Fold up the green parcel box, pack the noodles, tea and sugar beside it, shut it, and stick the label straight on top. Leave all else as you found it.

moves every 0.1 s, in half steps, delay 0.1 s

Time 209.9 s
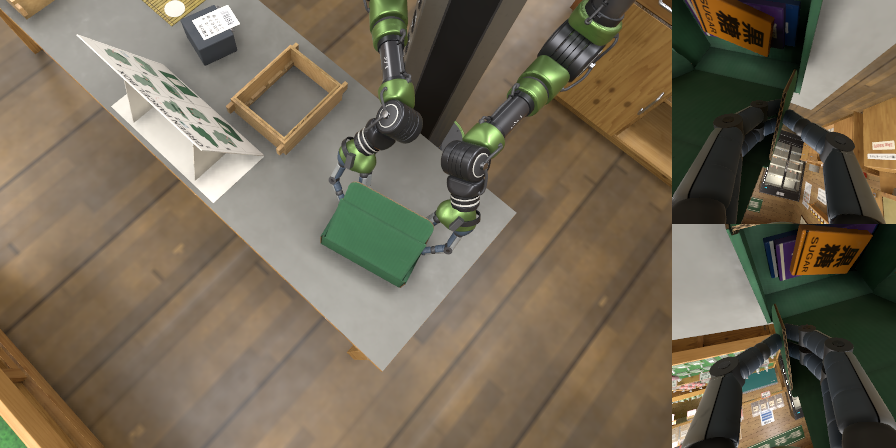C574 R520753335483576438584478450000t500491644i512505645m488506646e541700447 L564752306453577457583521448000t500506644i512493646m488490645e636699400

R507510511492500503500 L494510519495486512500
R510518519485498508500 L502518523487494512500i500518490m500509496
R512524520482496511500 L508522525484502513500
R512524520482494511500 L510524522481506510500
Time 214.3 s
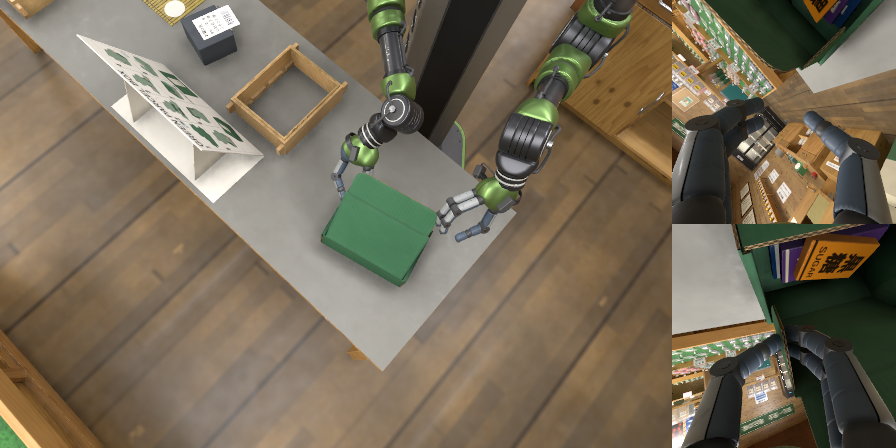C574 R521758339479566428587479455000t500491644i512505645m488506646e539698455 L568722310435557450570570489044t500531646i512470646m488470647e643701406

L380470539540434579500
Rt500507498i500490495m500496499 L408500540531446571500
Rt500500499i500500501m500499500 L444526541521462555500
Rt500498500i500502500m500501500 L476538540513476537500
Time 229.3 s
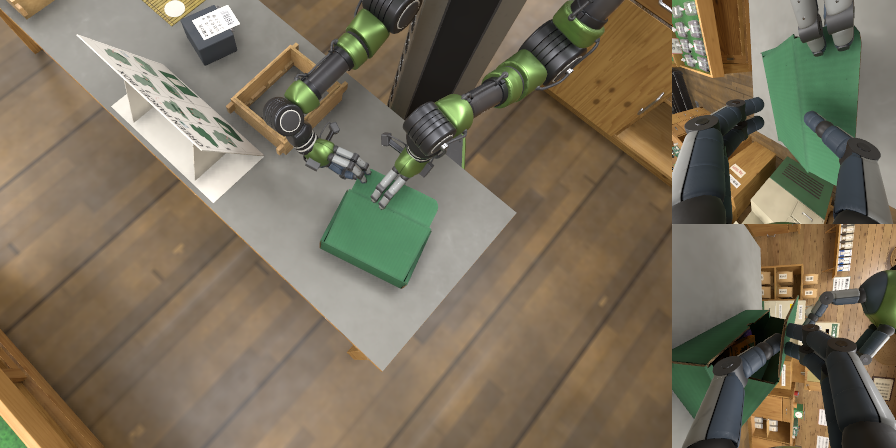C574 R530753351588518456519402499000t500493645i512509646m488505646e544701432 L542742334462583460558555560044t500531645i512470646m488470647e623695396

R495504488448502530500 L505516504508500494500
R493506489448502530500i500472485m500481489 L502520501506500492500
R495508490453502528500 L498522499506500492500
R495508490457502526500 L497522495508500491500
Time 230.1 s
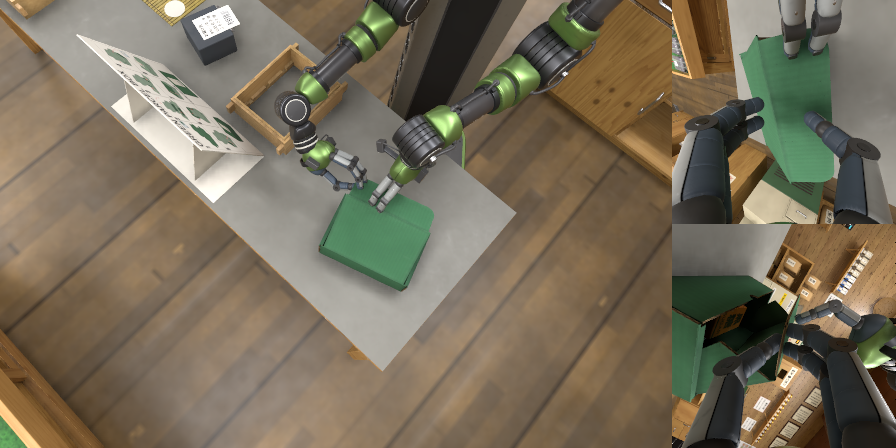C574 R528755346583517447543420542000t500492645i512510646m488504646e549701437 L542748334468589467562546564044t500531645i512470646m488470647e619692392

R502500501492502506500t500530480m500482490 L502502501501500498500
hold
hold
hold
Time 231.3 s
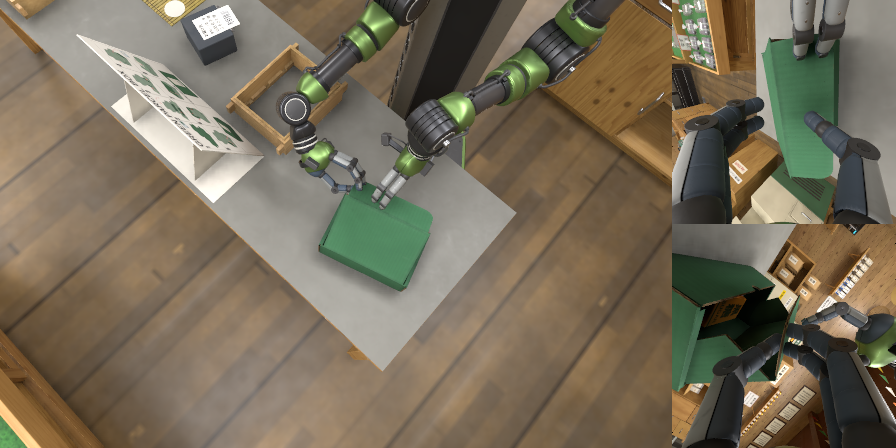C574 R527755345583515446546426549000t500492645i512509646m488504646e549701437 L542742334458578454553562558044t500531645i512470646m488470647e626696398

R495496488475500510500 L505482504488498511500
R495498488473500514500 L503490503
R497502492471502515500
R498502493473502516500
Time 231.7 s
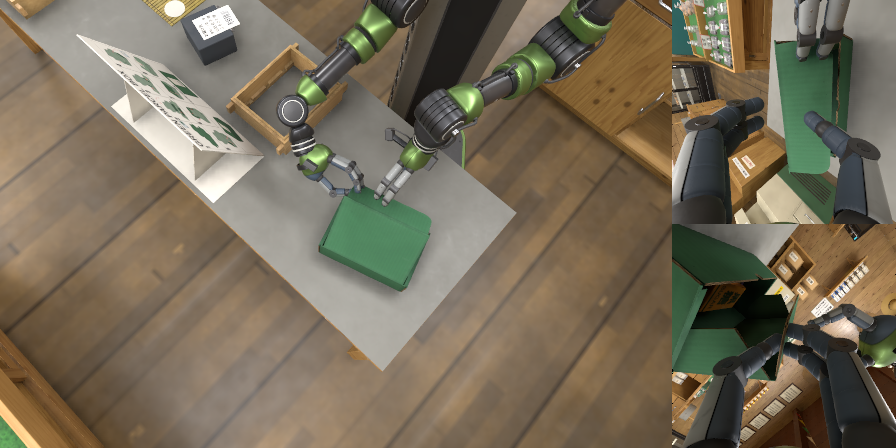C574 R526754343583513445548435558000t500492645i512509646m488504646e548701435 L542739334454572449548569554044t500531645i512470646m488470647e630698402

R498504496477504515500m500483491
R500504497480504512500
hold
R500500500490502505500
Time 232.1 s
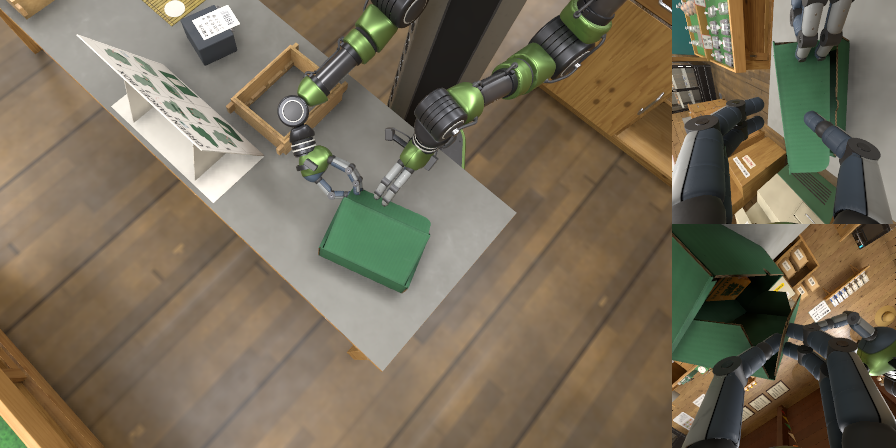C574 R525755342581512443553445565000t500492645i512510646m488504646e548701435 L542739334454572448548569554044t500531645i512470646m488470647e631698402

hold
hold
R502498501
hold
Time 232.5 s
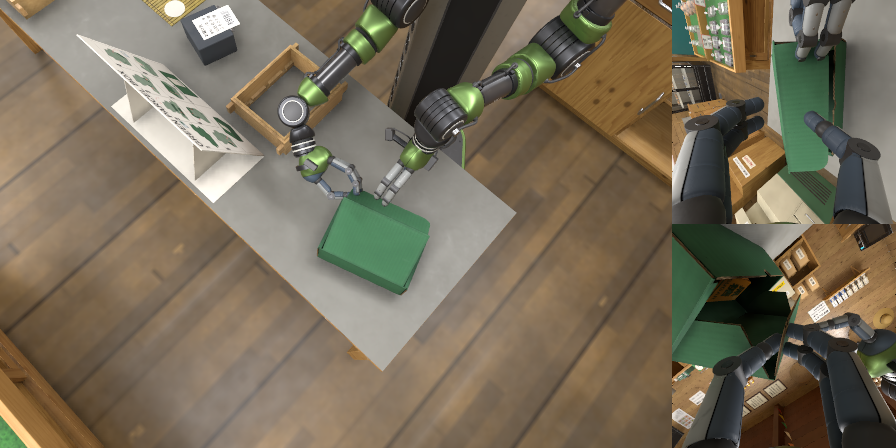C574 R525755341581512443554447566000t500492645i512510646m488504646e548701435 L543739334454572448548569554044t500531645i512470646m488470647e631698402

hold
R503498503504498498500t500530479i500471484m500484491 L503498503499500502500
R502498501512496495500 L505496504499502502500
R500496500526494488500 L505494507497502503500
R502496501540492481500 L506490508496504505500
R503494505552494476500 L508488509496504505500
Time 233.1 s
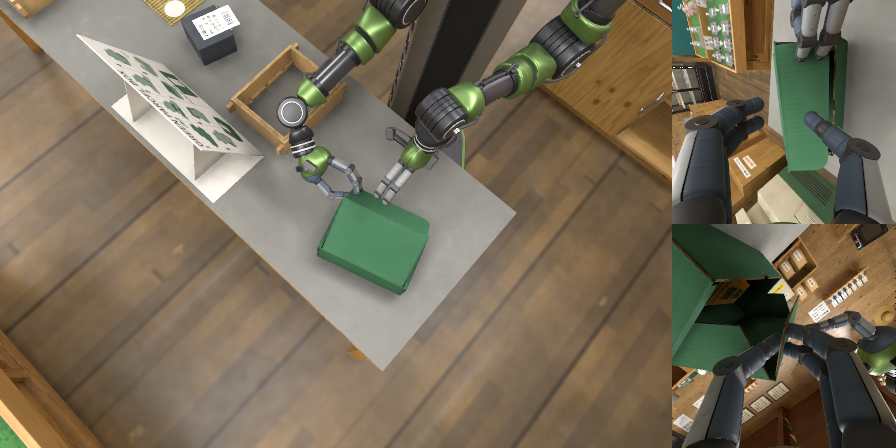C574 R525755341583513446550439562000t500493645i512509646m488504646e546701434 L543739335453571448548570553044t500531645i512470646m488470647e632698403

R507492511560494472500 L509486511493504505500
R509490518563498469500 L509486511493504505500
R510486522564500468500 L508488512493504505500
R513484524563504469500 L508490509496504505500
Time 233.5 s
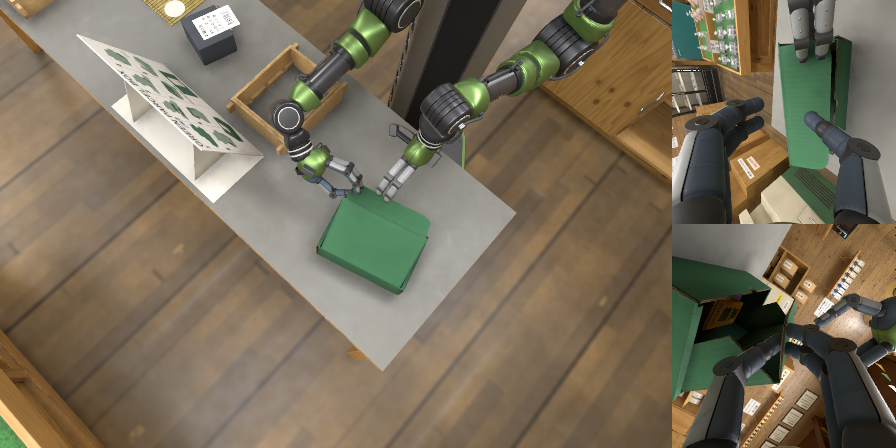C574 R526754343586515452539419544000t500493644i512509646m488505646e544701432 L544737336450569447547572550044t500531645i512470646m488470647e634699404

R515480526562504471500
R516480524559504471500 L505494504
R513478522555504473500
R511480518546504476500
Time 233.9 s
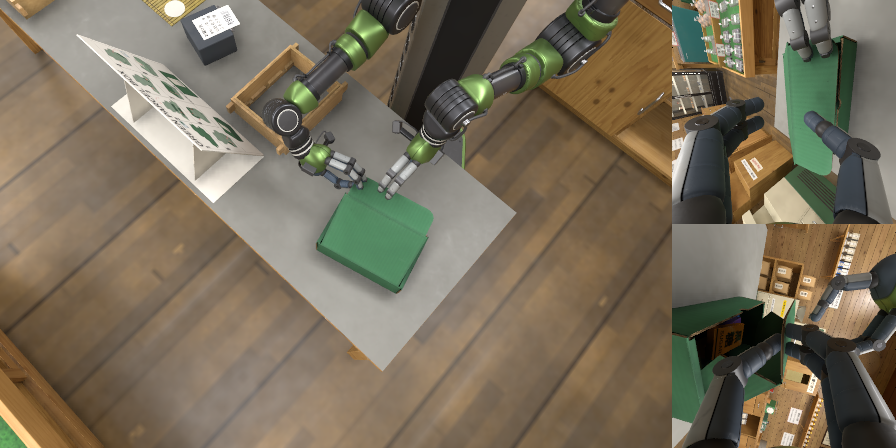C574 R528751347588516455523403510000t500493644i512508646m488506646e543701431 L544736337448567447547574548044t500531645i512470646m488470647e636700405

R510480513542502478500t500523486i500479489m500485493
R508486509531500485500t500508496i500493497m500495498
R506488508522500490500t500499500i500501500m500501500
Rt500498500i500502500m500502500
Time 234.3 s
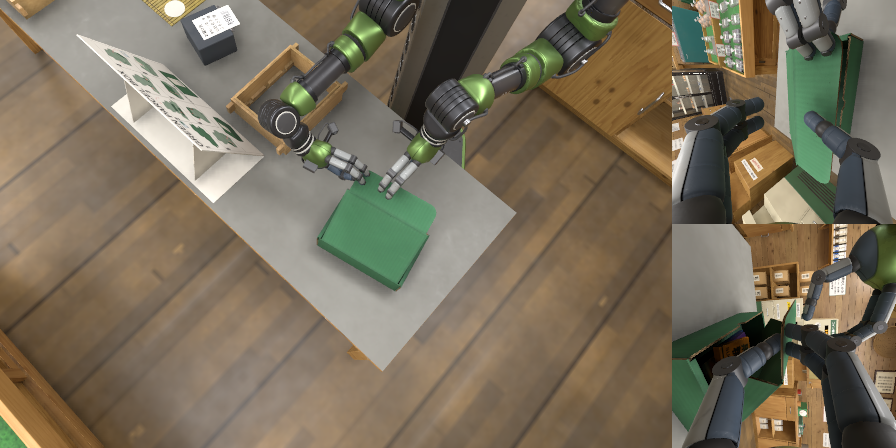C574 R529749348589515456512401490000t500492645i512508646m488506646e541701430 L544736337448567447547574548044t500531645i512470646m488470647e636700405

Rt500498500i500504500m500503500
R503498503501498498500t500497499i500505500m500504500
R500498503t500487500i500512501m500513501
R491496508t500486501m500513501
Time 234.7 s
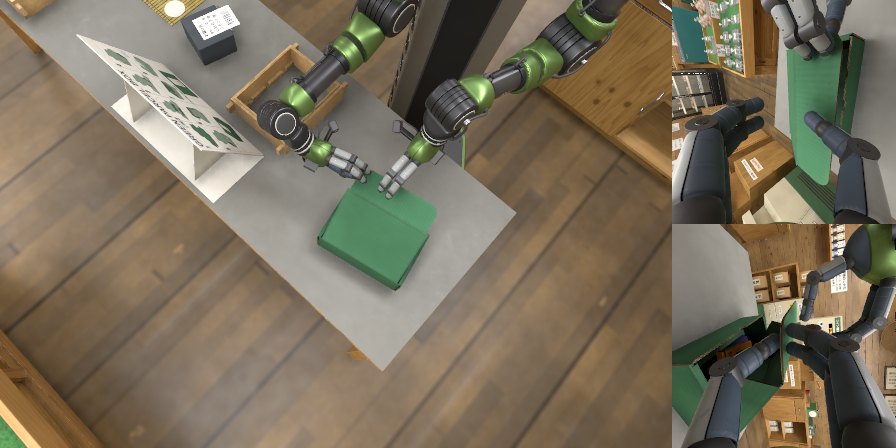C574 R529748349589515457510402485006t500488645i512513646m488510646e541701429 L544736337448567447547574548044t500531645i512470646m488470647e636700405

R477494512500500500500t500490501i500508501
R457492516500500503500i500504500m500505500
R440492515500502506500
R424496493503502515500
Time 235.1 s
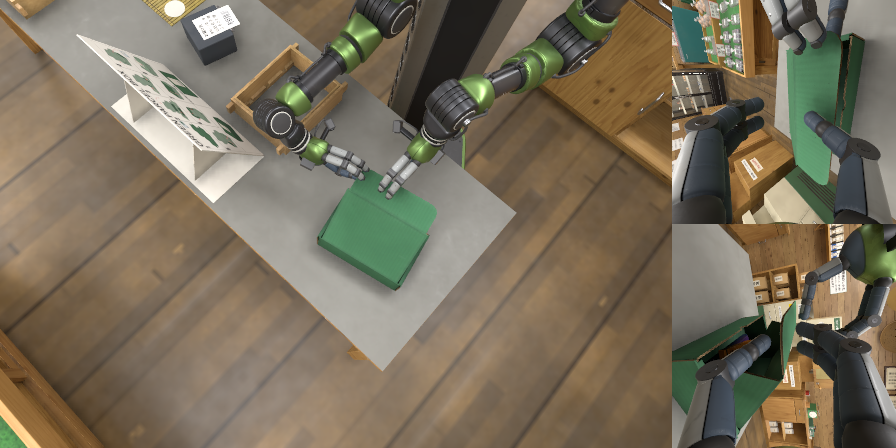C574 R526748350589515457510402485028t500476646i512522647m488522647e540701428 L544736337448567447547574548044t500531645i512470646m488470647e636700405

R415504467505502528500
R412518430507502541500
R414536403511504549500
R420558390511504549500
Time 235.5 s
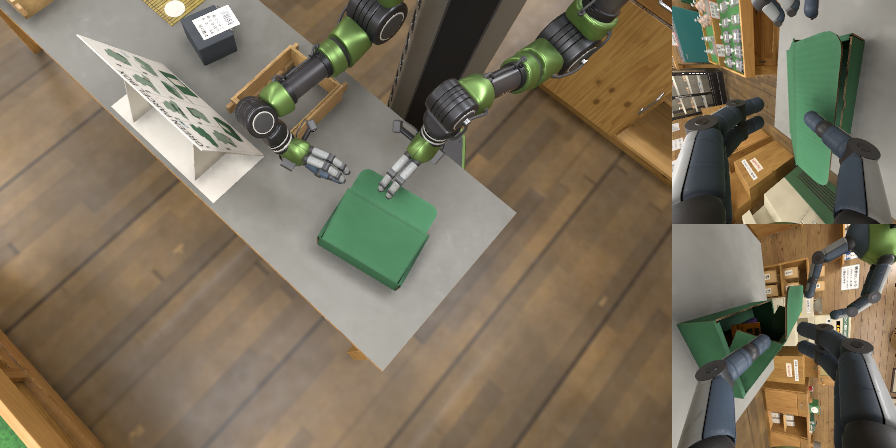C574 R514749347586526457521404483029t500476646i512523647m488523647e534701423 L544736337448567447547574548044t500531645i512470646m488470647e636700405

R427576388511504546500
R433592390509504542500
R438598394507504538500
R445596404507504535500
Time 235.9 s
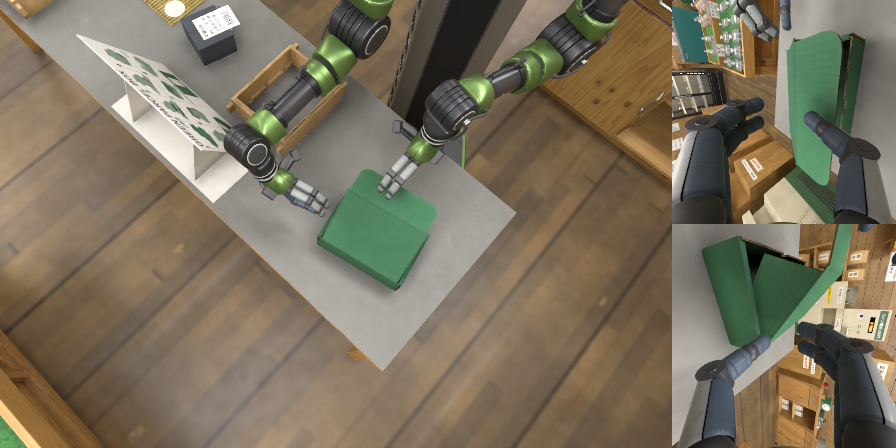C574 R500762327576550458545414477029t500476646i512523647m488523647e521696407 L544736337448567447547574548044t500531645i512470646m488470647e636700405

R452586417505504531500
R467564440503504524500
R480542462503502515500
R490520481
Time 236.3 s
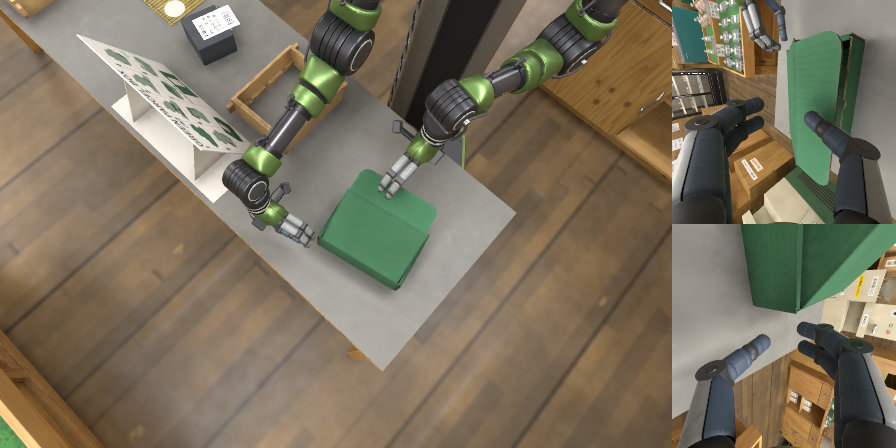C574 R493774316568561459555421474029t500476646i512523647m488523647e515691396 L544736337448567447547574548044t500531645i512470646m488470647e636700405

hold
hold
hold
R502498501
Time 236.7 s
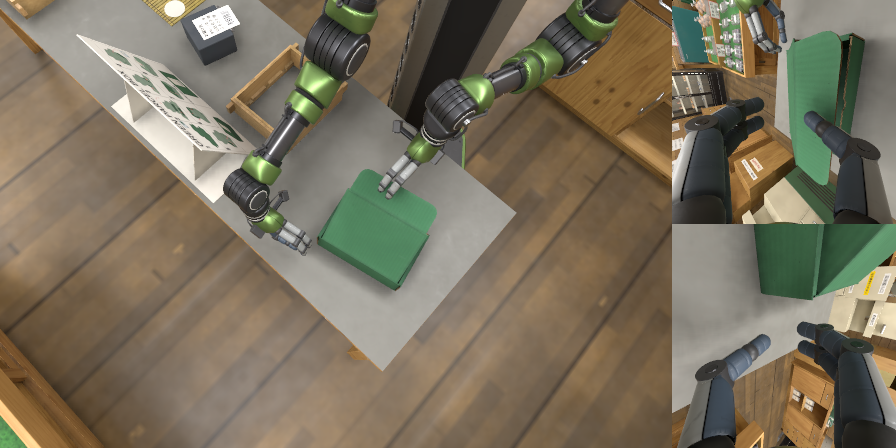C574 R491777313565564459558423473029t500476646i512523647m488523647e513689392 L544736337448567447547574548044t500531645i512470646m488470647e636700405

hold
R504500501 Lt500504500i500496500m500495500
R514502496499502502500 L503498505499500502500t500511500i500489500m500489500
R528506489 L505498507497502503500
R554512477499504502500 L508498512495502506500
R575516467500506500500 L511498515492504509500
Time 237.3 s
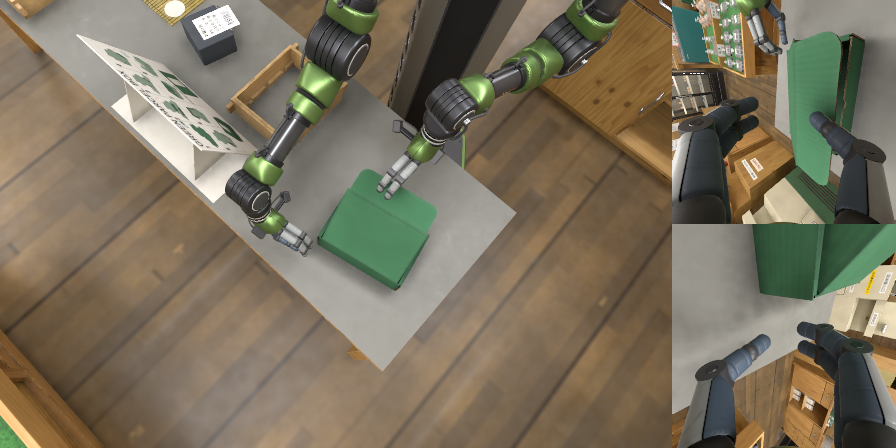C574 R493778312565564458558423473029t500476646i512523647m488523647e514689392 L544736337448567447547575548062t500540645i512461646m488461647e637700406

R588518465500508500500 L511498518489504509500
R587518469 L513498519489506509500m500499500
R575514477500506500500 L513498519489506509500
R560508485 L512498520491506511500
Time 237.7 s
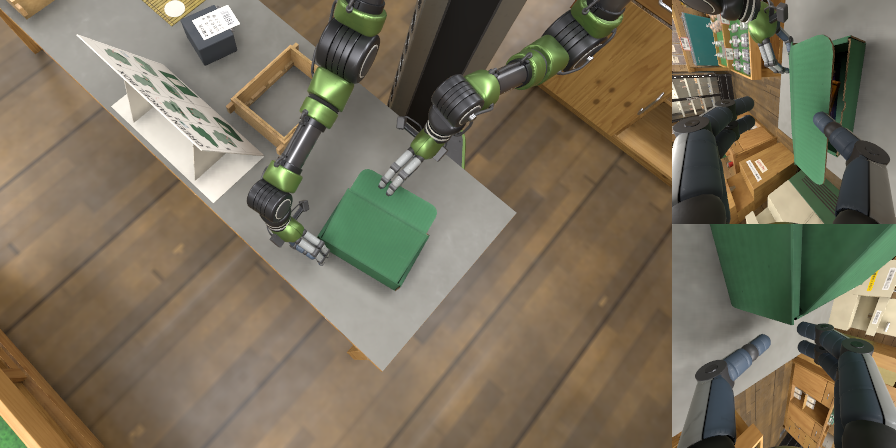C574 R504781307563564456558424471029t500476646i512523647m488523647e519690392 L546736339444562445544578543065t500542645i512460646m488460647e641701409

R542504494 L510498516492504509500
R530502499 L507498514
L505500507496502505500
hold
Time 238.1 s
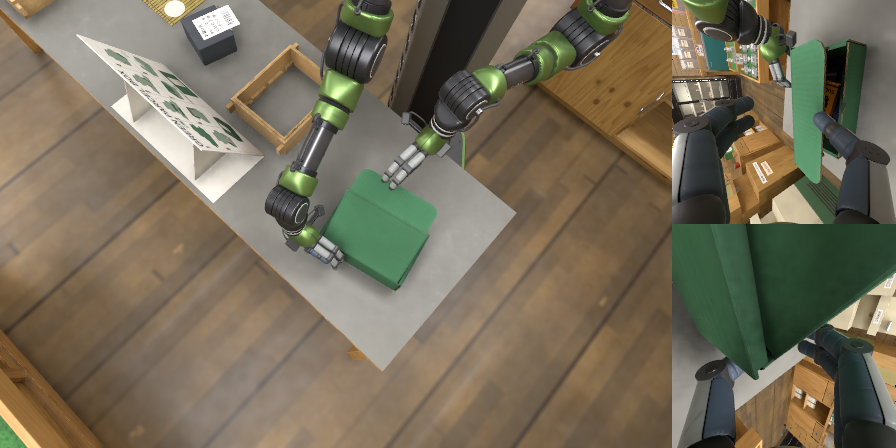C574 R512782305562564455557424470029t500476646i512523647m488523647e522691392 L547735342440557444541582539065t500542645i512460646m488459647e646701412

L501506498
L498510496500500500500
L498518496
R502498501 L498526496501500498500
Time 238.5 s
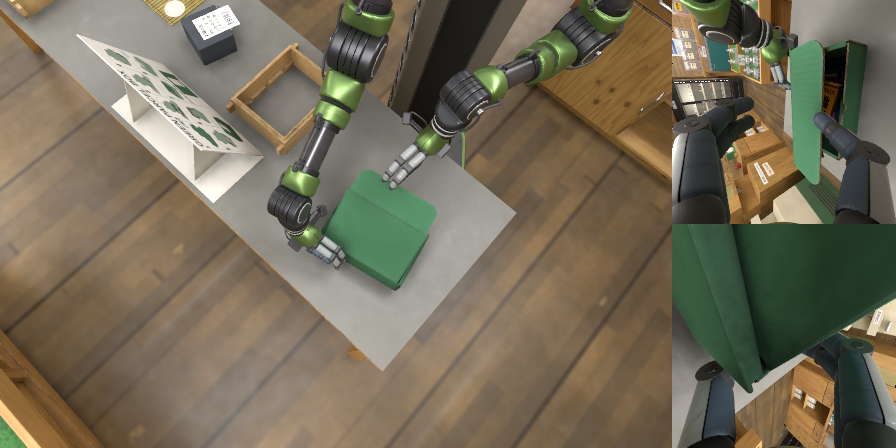C574 R513782305562564455557423470029t500476646i512523647m488523647e522692392 L547736341439556444541583538066t500542645i512460646m488459647e646701412

L498534496503500497500
L498540496504500495500
L498540496504500495500
L497536497504500495500
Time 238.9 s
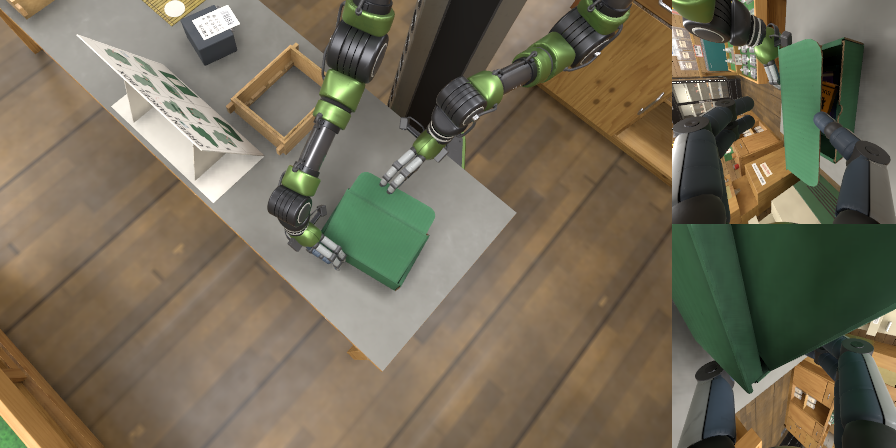C574 R513782305562564455557423470029t500476646i512523647m488523647e522691392 L546741341440558445542582539066t500542645i512460646m488459647e645701412

L497528497
L498520499
hold
hold
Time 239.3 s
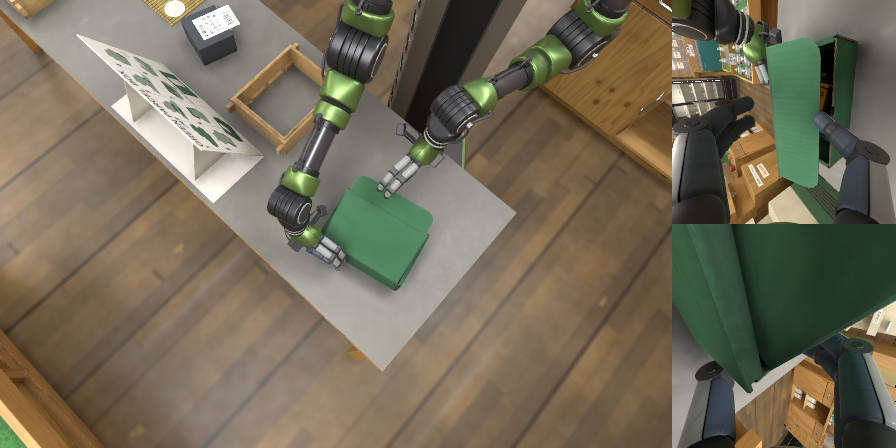C574 R513782305563564455557423470029t500476646i512523647m488523647e522691392 L546746340441560446544580541065t500542645i512460646m488459647e643701411

L500500500500500500500
hold
hold
hold
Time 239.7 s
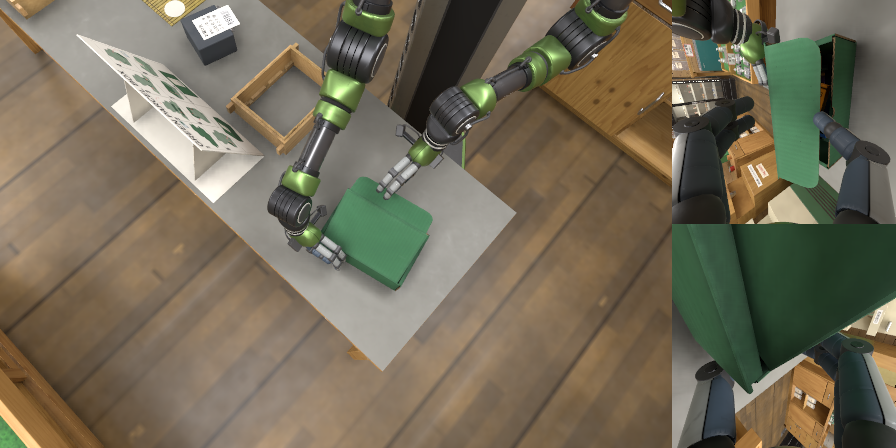C574 R513782305563564455557423470029t500476646i512523647m488523647e522691392 L546746340441560446544580541066t500542645i512460646m488459647e643701410

L500504500
L498510496
L494520492
L490526487t500501501
L487530481500500500500
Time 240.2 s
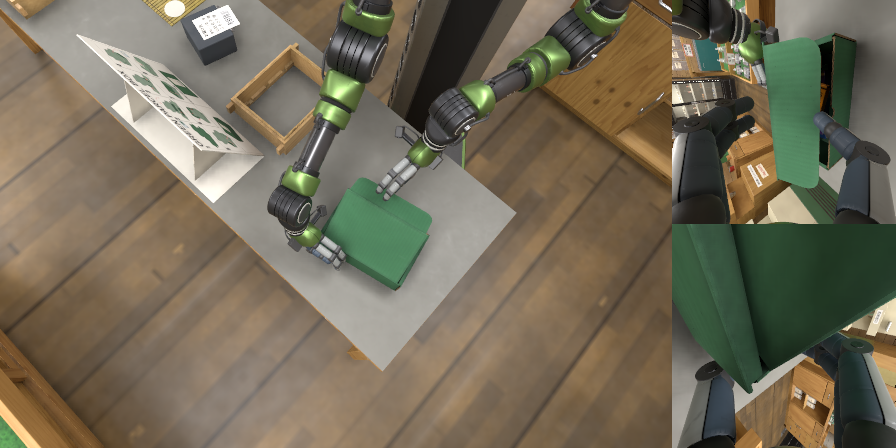C574 R513782305562564455557423470029t500476646i512523647m488523647e522691392 L545748339441560446544580541066t500542645i512460646m488459647e642701410

L484530476501500498500
L484528473503500497500
L482524472504500495500t500496500i500504500m500504500
L484516476504500495500t500489499i500510500m500511500
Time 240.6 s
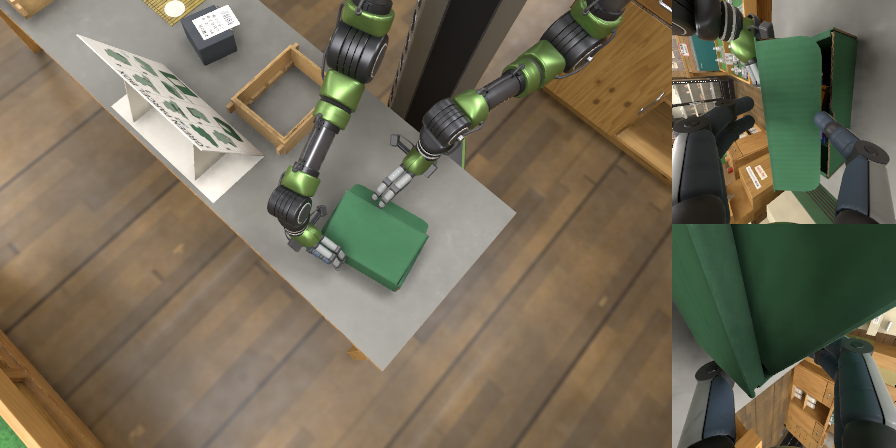C574 R513782305562564455557423470029t500476646i512523647m488523647e522691392 L543752336442561446545579542067t500543646i512460646m488459647e639700407

Ri500501500 L487508481504500495500m500510500
L490500487505500494500t500490499i500505500m500505500
L495498490508500491500t500496499i500503500
L495496490509500489500t500488498i500509499m500507499
